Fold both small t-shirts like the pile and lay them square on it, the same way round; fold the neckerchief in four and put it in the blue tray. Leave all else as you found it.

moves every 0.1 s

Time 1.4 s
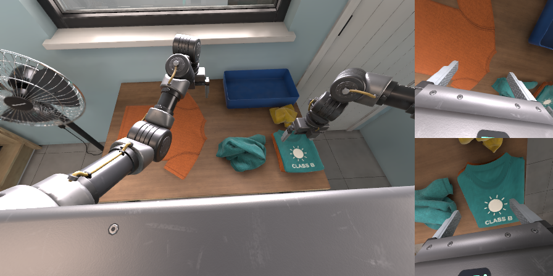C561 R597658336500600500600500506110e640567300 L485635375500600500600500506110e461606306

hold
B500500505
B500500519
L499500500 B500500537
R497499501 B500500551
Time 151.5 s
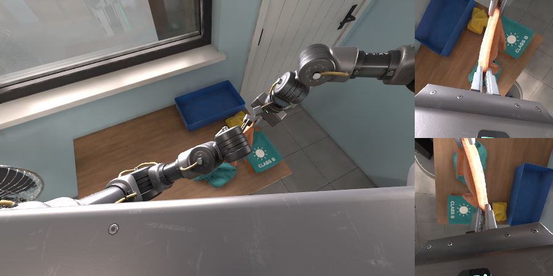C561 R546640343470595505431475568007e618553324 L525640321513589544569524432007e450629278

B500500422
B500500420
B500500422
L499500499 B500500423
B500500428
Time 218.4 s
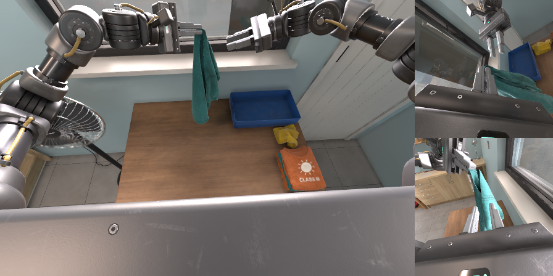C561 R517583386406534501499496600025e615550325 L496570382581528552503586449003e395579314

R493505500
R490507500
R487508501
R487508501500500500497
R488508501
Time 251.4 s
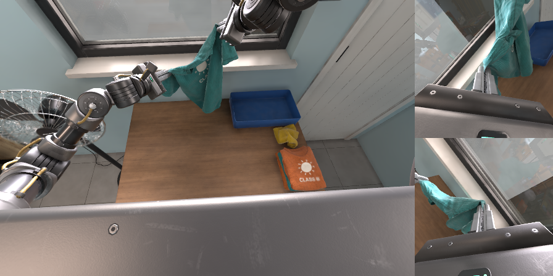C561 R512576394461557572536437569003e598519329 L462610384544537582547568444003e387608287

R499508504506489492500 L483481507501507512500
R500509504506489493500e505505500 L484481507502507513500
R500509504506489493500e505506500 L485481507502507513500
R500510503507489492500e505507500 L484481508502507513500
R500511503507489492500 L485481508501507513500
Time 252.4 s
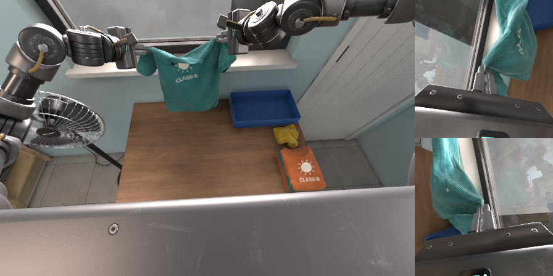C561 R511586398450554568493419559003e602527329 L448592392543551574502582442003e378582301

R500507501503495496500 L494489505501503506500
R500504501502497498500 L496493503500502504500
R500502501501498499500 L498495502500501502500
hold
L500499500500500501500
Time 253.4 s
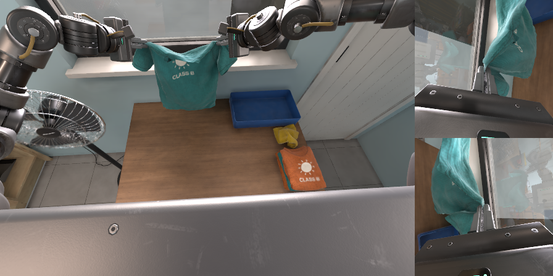C561 R511589399448554566487418556003e602528330 L446589394542554573494582443003e378577303

hold
hold
hold
hold
hold
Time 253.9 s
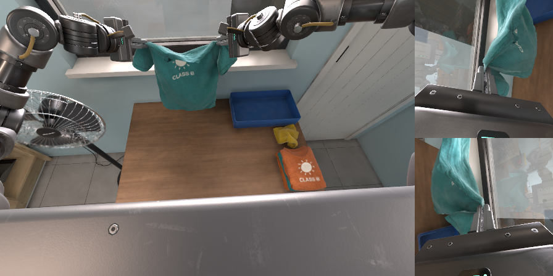C561 R511589399448554566487418556003e602528330 L446589394542554573494582443003e378577303

hold
hold
hold
hold
hold
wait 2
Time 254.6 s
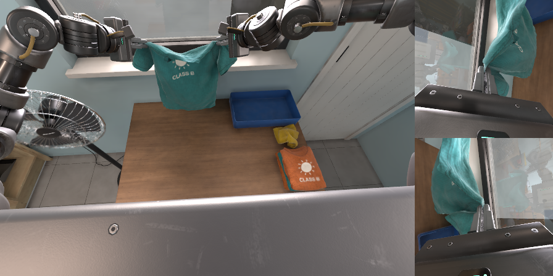C561 R511589399448554566487418556003e602528330 L446589394542554573494582443003e378577303

hold
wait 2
R501500500499500499500 L500500500499500500500
R501501500497500499500 L500501500497500500500
R501503500494500499500 L499503500494500499500
R502504500491500499500 L498504500491500499500
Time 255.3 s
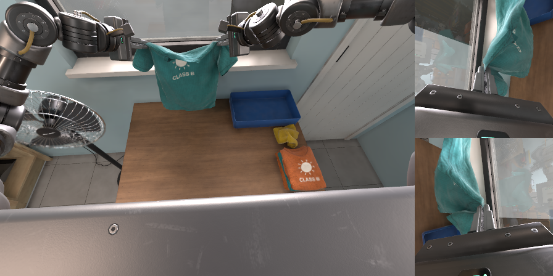C561 R511590399449558563486422560003e601528330 L446590394542558570495578438003e379576305

R502505500489500499500 L498505500489500499500
R502505500489501499500 L498505499489499499500
R503505500489501499500 L497505499489499500500
R503505499488501499500e491493502 L497505499488500500500e505481510
R503505499488500499500e490493502 L498505500488500499500e504476510
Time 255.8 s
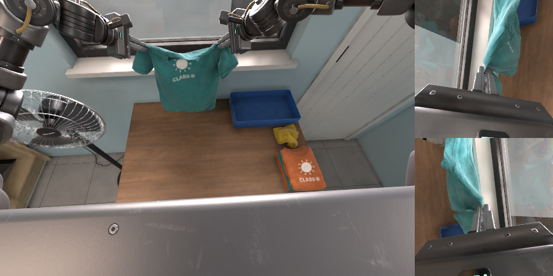C561 R513592399450569552486434574003e598525330 L445592394542569559496566425003e382569309

R502506500488500499500 L498505500488499499500e503476508
R502505501488501499500 L497506499488499499500e504476508
R502505500488501499500 L497505499488499500500e506477508
R502505500489500499500 L497505500489500500500e507477508
R503505500490500499500 L498505500490500499500e508481508
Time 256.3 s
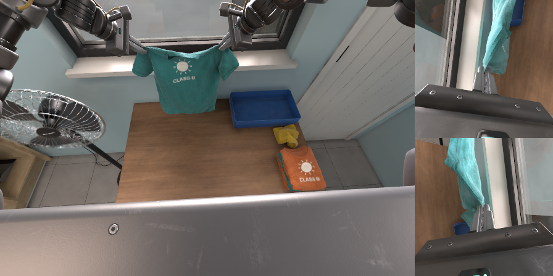C561 R514595399452580536485452586003e592524332 L443595394543579543498548412003e385557314

R502503500492500499500 L499503500492500499500e507484506
R501502499495501499500 L499502499495499500500
R501501499
R501501499499500500500 L499501499499500500500
hold
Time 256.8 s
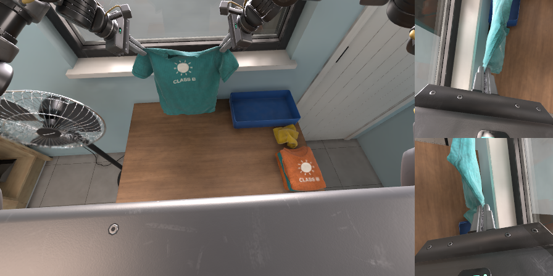C561 R514597399452582531485458589003e590524333 L443597394544582538499542409003e387553315

hold
R500500500
hold
hold
hold
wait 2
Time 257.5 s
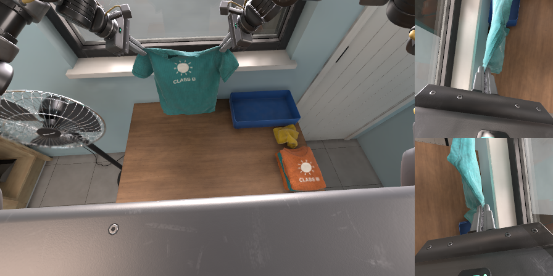C561 R514597399452582531485458589003e590524333 L443597394544582538499542409003e387553315

hold
hold
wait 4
R500501499 L500500499e498496500
R500502499 L500502499e497497498
R500505499 L500505498e496497498
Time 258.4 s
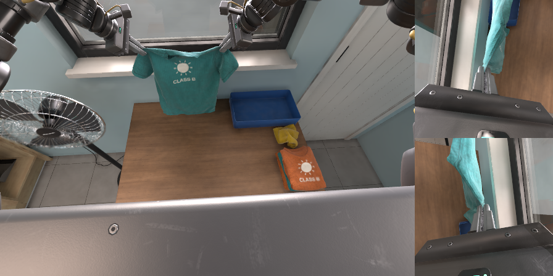C561 R514597399452582531485458589003e590524333 L443597394543582538499542409003e386552315

R501507498 L500507498e496500497
R501512497501500500500 L499511497501500500500
R501513497 L499513496
R501517495501500501500 L499516495501500501500
R502518494 L499518494
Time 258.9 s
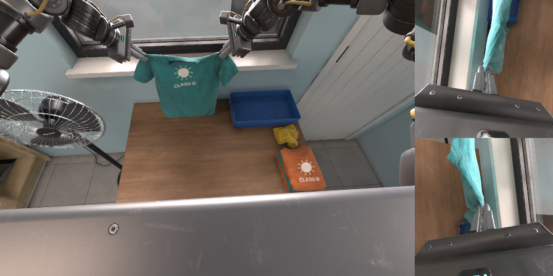C561 R514603397452582532485457589003e592528333 L443603392543582539499543410003e384555313

R502521493501500500500 L500521493501500500500
R501522491502500500500 L500523491502500500500
R501525489 L500524489502500500500
R501525487502501501500 L500525486502500500500
R502524485e508513499 L500524484
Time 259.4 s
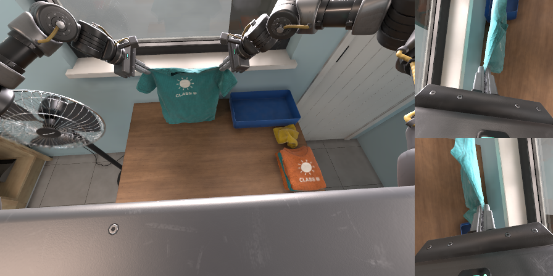C561 R515615393452581534486454588003e595536333 L443614387543581541499546411003e380564309

R502523482502500500500 L501523482502500500500
R502522480 L501522480
R502523478502500500500 L502523478502500500500
R502522477 L501522477
R502521476502500501500 L501522475502500500500
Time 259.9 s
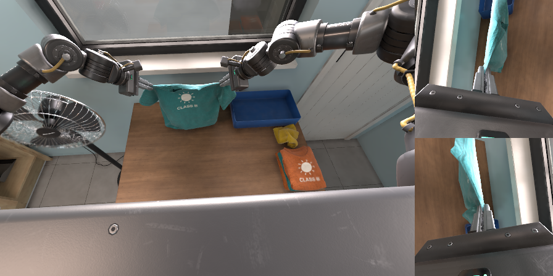C561 R516626383452579537486452586003e600542332 L443626377542580543499548413003e374572301

R502521475 L501520475
R502521474e508513497 L502520474501500499500
R502520474501500500500e507513497 L502520474501500499500
R502520474502500500500e506513497 L501521473502500500500
R502521473502500500500 L501521473502500500500
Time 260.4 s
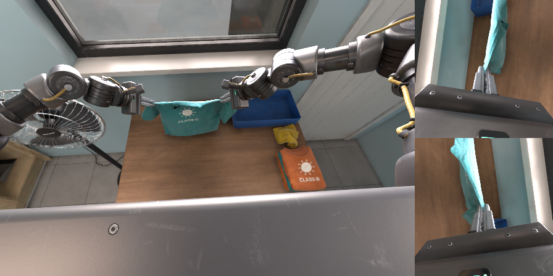C561 R517636371451578539487450585003e604550331 L444636366543578545499551414003e368580292

R502521474502499500500 L502521474
R502521475 L502521475502501500500
R502521476502500501500 L502521476
R502521477 L501521477502500500500
R502522477 L502522477
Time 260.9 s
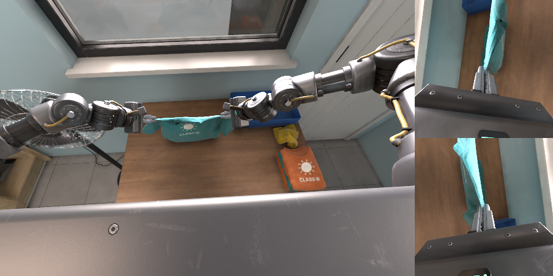C561 R518647357450576541487447583003e608560328 L445647352542577548498554416003e365587282

R502522477501500500500 L502522477501500499500
R501522477502500500500e502522494 L501522477501500499500
R501521477e503522493 L501521477502500500500
R501522476501500500500e504525491 L502521476
R502522477501500501500e509533484 L502521477502500500500
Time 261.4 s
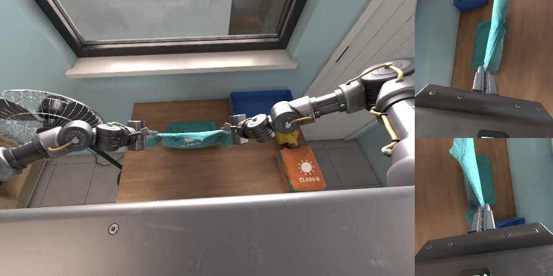C561 R519659346450576543487445582003e609572325 L446659340543576550498555417003e363593272

R502522477502500501500e510534482 L501521477
R502521477e507531483 L501521477
R502521477502500500500e504527485 L502521476501500500500
R502521477e502526485 L502521477502500500500
R502521476502500500500e501526484 L501522476
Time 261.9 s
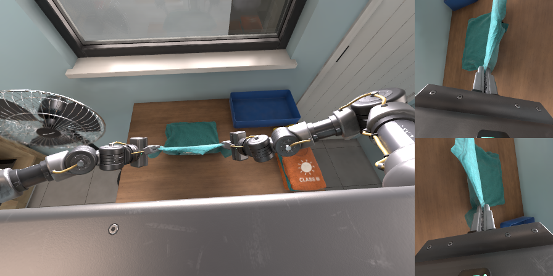C561 R520670334450574544487443581003e612587317 L447669329543575551498557418003e363599263

R502521476e503529480 L501522476502499500500
R501521476502500501500e505533474 L502521476
R502520476e504531474 L502520476502500500500
R502520476 L502519476
R502520476501500500500 L502520475501500500500
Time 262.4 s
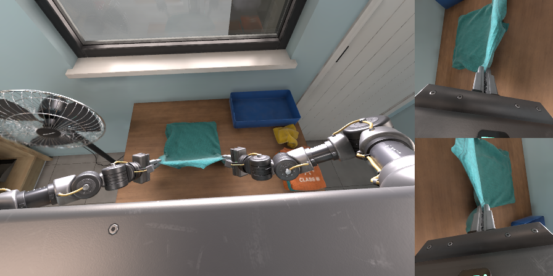C561 R521680322449573546487441580003e614601306 L447680317543573553498559419003e364605253

R501520476502500500500 L501520476501500500500
R501518477 L501519477502500500500
R501516478 L501517478
R501515480501500500500e501520475 L501515480
R501513483 L502512483
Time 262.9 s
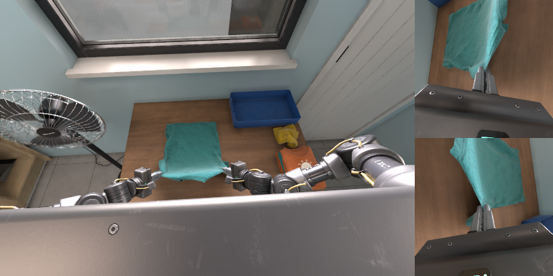C561 R521689311449572547487440579003e613611296 L448689306543572554498561421003e366609245

R502512486501501500500 L501511486501500500500
R501509488 L501509488
R501507490501500501500 L500508490
R501506492 L500506492
R501504495 L500504494
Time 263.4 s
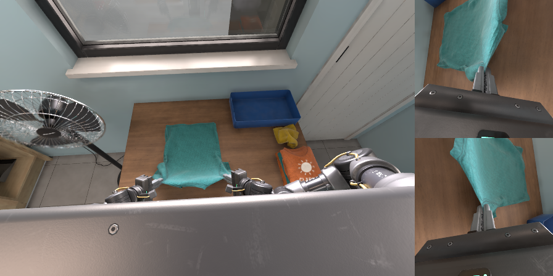C561 R522694305449571548488438578003e613616289 L449694300543572555498561421003e368612240

R500503496 L501502497
hold
hold
hold
hold
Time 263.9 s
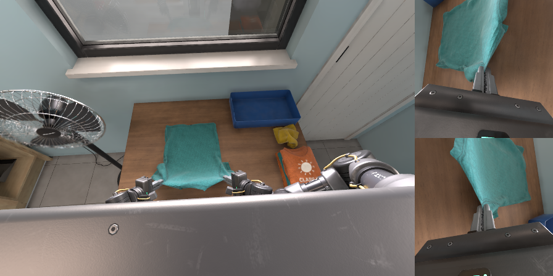C561 R522695304449571548488438578003e613617288 L449694299543572555498561421003e368612240

hold
hold
hold
L500500499
R500500498500500499500 L500501497
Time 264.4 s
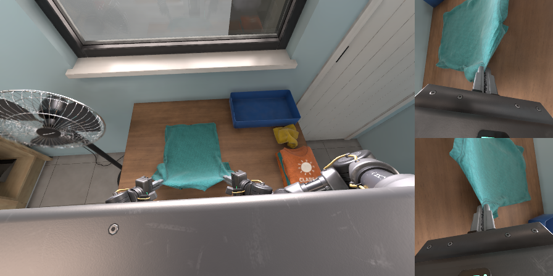C561 R522695304449571548488438578003e613617288 L449694299543572555498561421003e368612240

R501501495 L500502494499499500500
R501504489498501499500 L500504489498499500500
R501506485497501498500 L501506485497499501500
R501507482497501498500 L501508482497499502500
R501508481497501498500 L501508481497499502500
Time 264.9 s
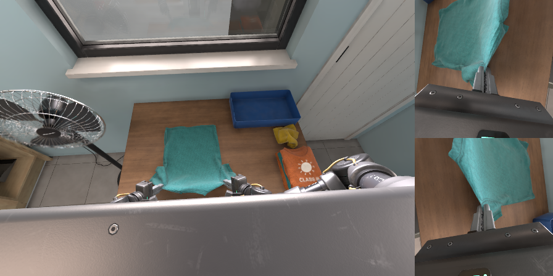C561 R522697299452574546487441580003e612619286 L449697293541574553499559419003e369613237

R502508480497501498500e496506494 L501508480496499501500
R502508481496501497500 L501509481496499501500
R501509481496501497500 L501509482496499502500
R501510481495502497500 L501510481495498502500
R502510480494502497500 L501509480494498502500
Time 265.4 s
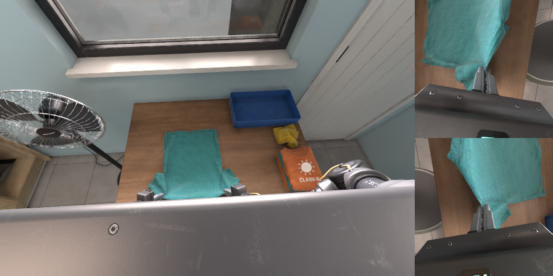C561 R523701289456579542486448584003e610622282 L450701283538579548499552415003e370614233

R502510481493501497500 L501510481493499503500
R500512487494500497500 L501512487493499502500
R500514493495500498500 L501514494494499501500
R500512498496500498500 L500512498496500501500e503503508
R501509499497500499500 L500509499
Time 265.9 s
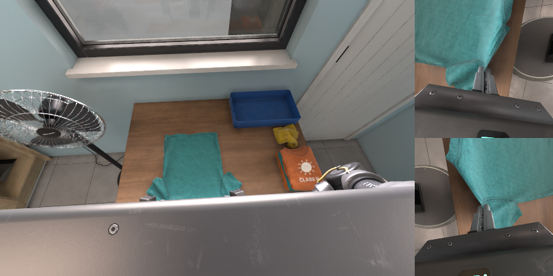C561 R524707283460585535485456589003e609623281 L450707278535584541499544410003e372616234

L500505500499500500500
R501502500499500500500 L500502500
hold
hold
hold
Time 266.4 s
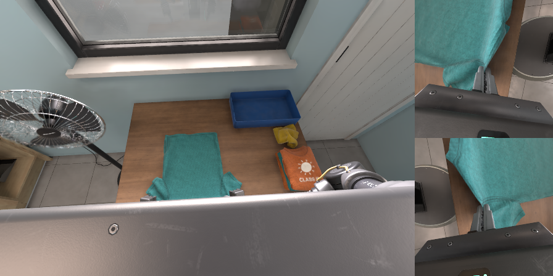C561 R524708283460585534485458589003e609623282 L450709278535585540499543410003e372616235

hold
hold
R500500500500500500518 L500500500500500500517
hold
L500500500
hold
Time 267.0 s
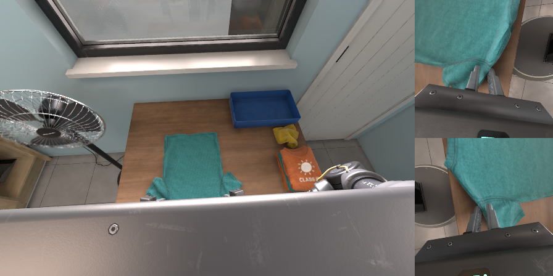C561 R524709283460585534485458589021e609623282 L450709278535585540499543410020e372616235

hold
hold
R500499499
R501499497 L499499498
R503499495 L498498495
R506497492 L496496491
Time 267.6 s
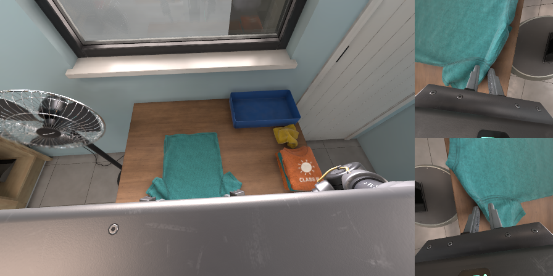C561 R524708282460585534485458589021e609623281 L450708276535585540499543410020e372616234

R508493490e506499497 L494493488500500500503
R509485489e509496497 L492485489
R509478492e512494497 L491479490
R507483495 L493483494
R503493498
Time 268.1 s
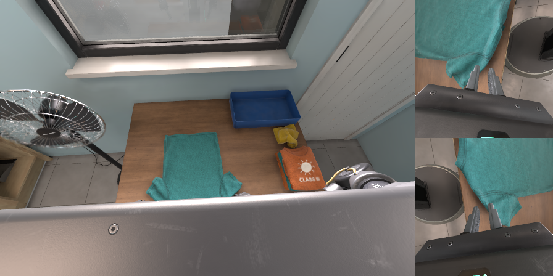C561 R528701278460585534485458589021e614621280 L446701272535585540499543410020e367611231

R501499500 L501498500
hold
L500500500
hold
hold
R500491502500497497503 L500493500497495499500
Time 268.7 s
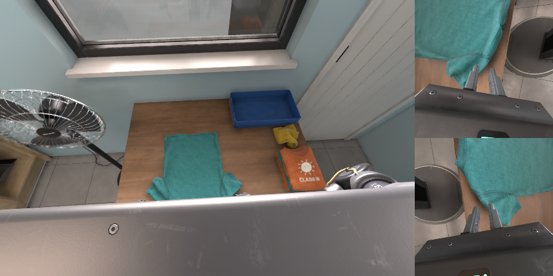C561 R529701278460585534485458589021e614621280 L446701272535585540500542409023e367610231

R499483504501494494505 L501486501494490498503
R498479509501492493500 L502483503493487498500
R497481513500492493500 L503485505492486498504
R497483516500491492500 L505487505492486497500
R496485518500491492503 L506488506492486497500
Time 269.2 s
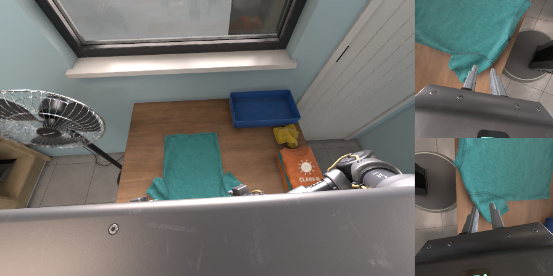C561 R527691284467590529467460585029e614616288 L448693274530588536523530407027e366610232

R495487519500492492500e492483532 L506491506493487498500
R495488520500492493500e487483533 L505492506493487498503
R496490519500492493500e480485533 L505494506493488498500
R497492518500492492500e473490530 L505495506493488498500
R497494520500491491500 L505496505494489498500
